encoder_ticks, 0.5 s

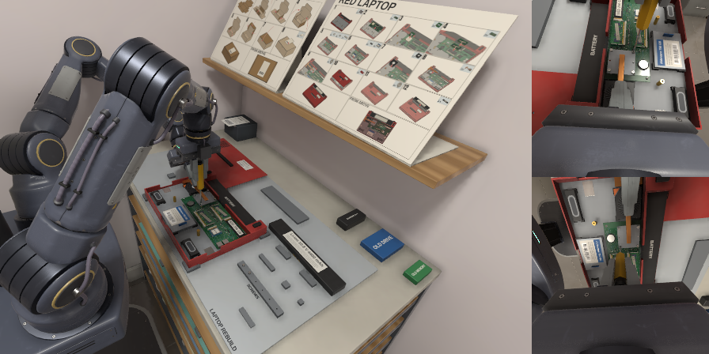R joints -26 39 15 91 -28 66 -38, 425 25 140, 0 0 -100, 100 2 0, 16. L joints 41 45 42 106 -5 41 -93, 449 113 49, 0 -71 -70, -100 -1 0, 0. Torso joints 458. Base. Camera 134 -632 620, 53 64 -55, 81 -58 10
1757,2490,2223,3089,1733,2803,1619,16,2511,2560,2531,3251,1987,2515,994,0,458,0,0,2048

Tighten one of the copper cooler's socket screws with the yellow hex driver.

1642,2484,2051,3085,1840,2773,2287,0,2508,2563,2527,3251,1985,2511,996,0,457,0,0,2048
